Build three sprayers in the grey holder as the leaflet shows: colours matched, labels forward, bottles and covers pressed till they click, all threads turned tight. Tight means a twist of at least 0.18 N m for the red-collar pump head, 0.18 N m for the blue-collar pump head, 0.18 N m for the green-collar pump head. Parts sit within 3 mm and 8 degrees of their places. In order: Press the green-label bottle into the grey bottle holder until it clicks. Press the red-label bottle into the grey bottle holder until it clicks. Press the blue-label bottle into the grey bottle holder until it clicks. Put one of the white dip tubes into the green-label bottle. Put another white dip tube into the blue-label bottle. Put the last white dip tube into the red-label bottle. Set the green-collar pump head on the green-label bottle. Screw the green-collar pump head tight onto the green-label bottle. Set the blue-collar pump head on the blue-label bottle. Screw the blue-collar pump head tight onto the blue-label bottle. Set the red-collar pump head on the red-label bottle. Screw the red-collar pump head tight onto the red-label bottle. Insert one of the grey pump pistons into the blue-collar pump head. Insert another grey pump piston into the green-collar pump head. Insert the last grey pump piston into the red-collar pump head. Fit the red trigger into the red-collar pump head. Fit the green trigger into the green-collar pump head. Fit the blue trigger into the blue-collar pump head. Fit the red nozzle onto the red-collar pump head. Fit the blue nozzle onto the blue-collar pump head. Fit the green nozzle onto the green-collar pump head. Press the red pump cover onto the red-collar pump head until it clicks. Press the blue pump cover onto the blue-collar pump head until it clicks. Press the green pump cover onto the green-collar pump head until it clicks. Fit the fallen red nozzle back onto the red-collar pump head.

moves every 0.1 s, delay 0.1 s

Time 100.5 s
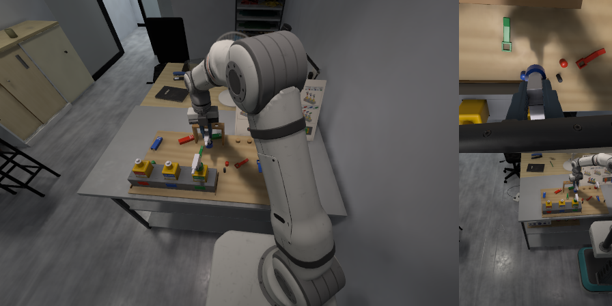C551 R473634377505599487600496505017e512534313

R445475459496496503500
R445475460495497504500
R448479463495497505500
R454485467496497505500
R469496478
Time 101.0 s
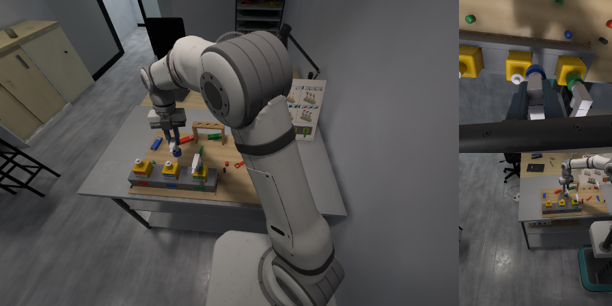C551 R446624358499598481599503512017e504533304

R485507489499499502500
R496509497499500501500
hold
hold
hold
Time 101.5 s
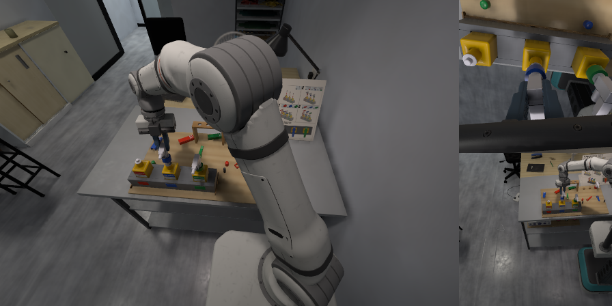C551 R442626355498598479599505512017e502533304

R499508502500500498500
R498515502500500496500
R498515501499500496500
R499508500
R500503498
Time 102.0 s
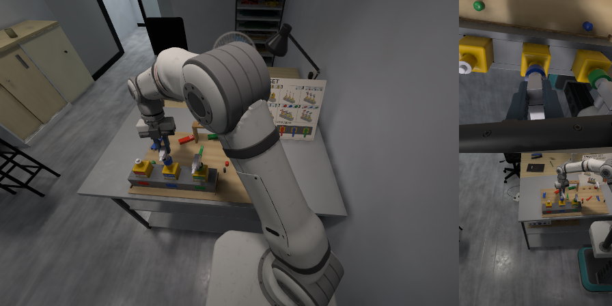C551 R442631355502598478599500512017e499536307

R500502496
R500502496
R501501497501500500500
R501500496505500501500
R501501495509500501500
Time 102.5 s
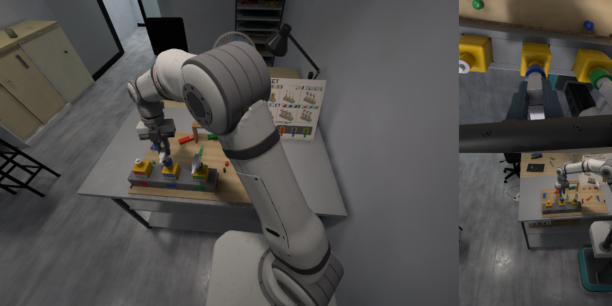C551 R442631354501598482599501512017e500535304

R501500494512500501500
R501501495512500502500
R501503497509500501500
R501505498505500501500
R500504500
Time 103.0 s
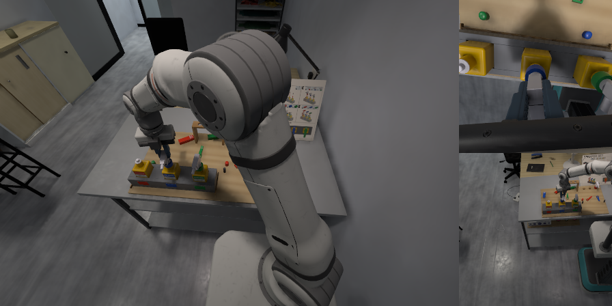C551 R442633352499600499599501512017e503530298

hold
R500502501500500500500
hold
R501502501500501500500
R501501501500507500500
R501501501500515500500
